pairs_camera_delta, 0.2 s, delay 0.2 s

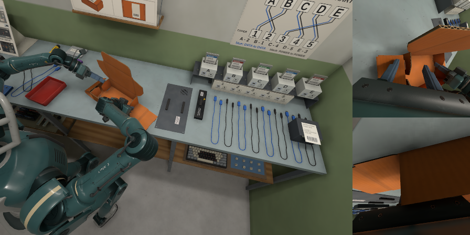R -250 -54 893, 27 -1 96, -83 -51 23, 3. L -420 -212 903, 68 36 64, 52 37 -77, 60. Base. Camera 779, 8 -51 -86

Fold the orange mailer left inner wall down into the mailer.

R: position x=+0 y=+4 z=+8 rotation rx=+0.2 ry=-0.3 rz=-0.3 grip=-3 | L: position x=+24 y=+21 z=+0 rotation rx=+2.7 ry=-4.8 rz=-0.7 grip=-1 | base forward=+0 left=+0 turn_left=+0.0
